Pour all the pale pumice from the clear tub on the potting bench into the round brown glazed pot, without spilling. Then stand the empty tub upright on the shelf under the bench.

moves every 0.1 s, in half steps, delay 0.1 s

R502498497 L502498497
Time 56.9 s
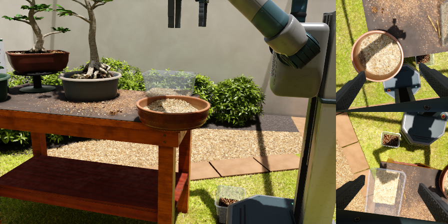C516 R547502686500600500476500403128e624454717 L506505592500600500524500597128e532453513

R504506500497504501500 L503492495502500501500
R506520506493510500495e496536526 L502482492504498505500
R511540513487518499500e502558543 L502466485509496508500
R513560522481526500494e506582560 L501452479512494512500
R514574527478534498500e515590563 L502442473515494514500
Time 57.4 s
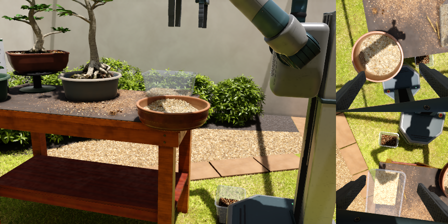C516 R548506688500600496470496405118e625461722 L506502591498600502522498597128e534452509

R515582530475538499494e523588558 L502436471517494515500
R513582529476542497500 L503434469517494515500
R509584527477542495495 L502430471517492515500
R506582525479544496500 L503432469517492515500
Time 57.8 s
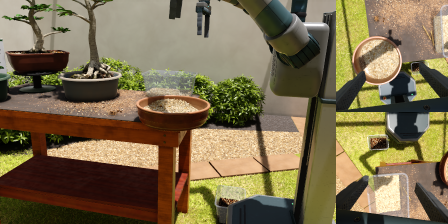C516 R549517692499599484454486412112e628471729 L506493588490599510520492598128e537449503

R504580524479544496495 L502432471517492515500
R504578521480546495500e524578533 L502432471517492515500
R500576519480546495495e523580531 L502430471516494517500
R498574518481546493500 L502430471516492517500e533484457
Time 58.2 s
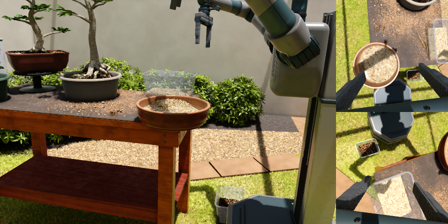C516 R550530696496596473434478428102e633483735 L506483584482597518517485597128e542447495

R496570514483544494494 L501432468516492517500e532486459
R495566511483544494500 L503432469517492515500e532488459
R493564507482544496495e523560516 L503432469517494515500e528490461
R492562505480546495500e521562515 L501430468517494515500
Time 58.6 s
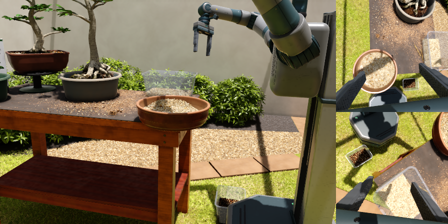C516 R549543699492593464416474452086e638495739 L506471579472592526514477596128e548444486

R491560504480546495495 L500430469517494515500
R490556501480546495500 L500430469516492517500
R489552495480546495495 L503430469516492517500
R486548492480544495500 L503430469516492517500
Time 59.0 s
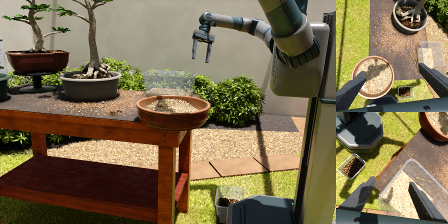C516 R547553700485589457407473477076e642504741 L505460574463587533513470594128e553443480

R486544489480544495494 L503430469518492516500
R485540486480544497500 L503430469518492516500e528496470
R485536482480542497500 L501430468517492515500e528496470
R487530483482538498500 L502436471515494514500e526496476
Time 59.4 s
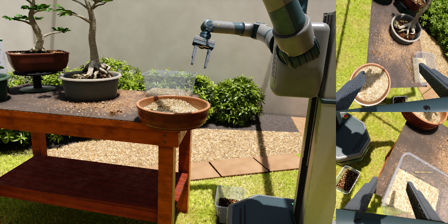C516 R545560699477585452403474500070e645508742 L506451571455581538512463592128e556442476

R490524482485532498500 L503446476512496512500
R491514488488522500500 L502462482508496510500
hold
R499502495497506501500
